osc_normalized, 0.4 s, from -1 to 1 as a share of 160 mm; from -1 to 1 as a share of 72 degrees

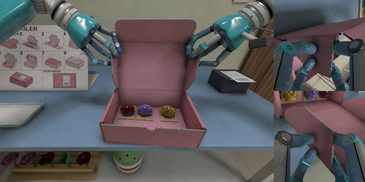R 499 -161 193, 18 69 -70, 63 46 62, 21, tips 0 -19 120, 13 0 119, 0 15 120, -16 0 119. L 511 68 194, 9 -72 -69, 57 -53 63, 29, tips 0 23 122, 16 0 119, 0 -20 121, -16 0 120. Base. Head 0 32. Camera 166 0 288, 85 0 -53, 0 -100 0

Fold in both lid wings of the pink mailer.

[0.005, 0.019, -0.002, 0.005, 0.018, -0.019, 0.93, 0.000, 0.029, -0.012, -0.044, 0.000, -0.026, 0.000, -0.040, -0.028, 0.045, 0.000, -0.027, -0.004, -0.011, -0.004, 0.005, 0.016, 0.018, 0.80, 0.000, -0.030, -0.008, -0.038, 0.000, -0.014, 0.000, 0.032, -0.017, 0.037, 0.000, -0.013, 0.000, 0.000, 0.000, 0.000, 0.000]
